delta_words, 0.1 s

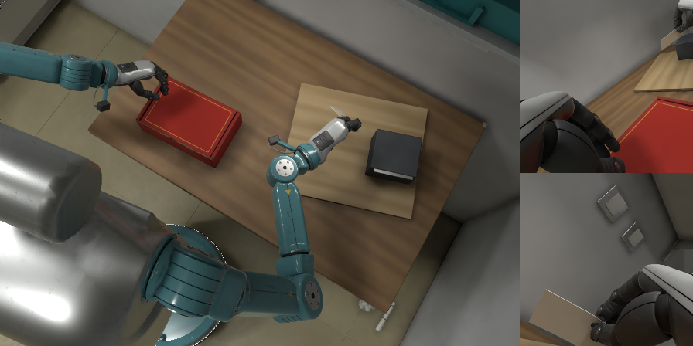R 215 1166 445, 60 70 40, 58 -72 39, 0, tips 15 43 124, 22 52 125, 5 54 125. L -258 1182 545, 34 93 -16, -77 18 -62, 8, tips 15 -35 124, 21 -58 126, 4 -58 126. Base. Camera 1328, 0 96 27, 100 0 0

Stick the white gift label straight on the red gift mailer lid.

R left 42 up 2 away 29 ccw 14 tipleft 1 open 1t502519492i498487494m500494497 L right 0 open 1t500500500i500500500m500500500 B500500500
